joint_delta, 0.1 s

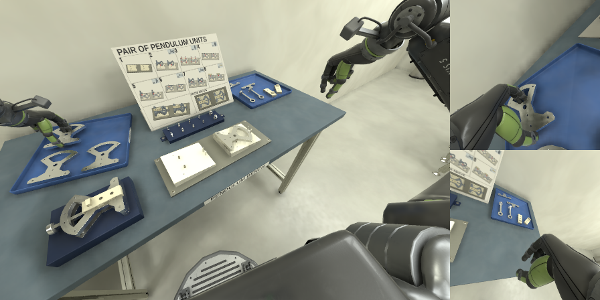R joints 111 85 -77 102 -100 91 -151, 424 -480 182, 0 0 -100, 97 -26 0, 9, tips 15 30 125, 15 63 125, 6 43 74, -10 40 66, -22 39 59. L joints 93 45 -90 53 83 -56 13, 680 401 31, 1 0 -100, -100 -6 -1, 67, tips 15 -6 124, 23 -88 125, 6 -88 125, -10 -41 57, -21 -40 52. Torso joints 287. Base. Camera 97 -26 405, 64 -22 -74, -33 -94 0

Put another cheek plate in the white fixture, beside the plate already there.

R500500500500500500500499t501501499i500500500m500500500r500500501l500500500 L509498504496501489496485t501481499i500510500m500509499r499499499l500499499 B500500500
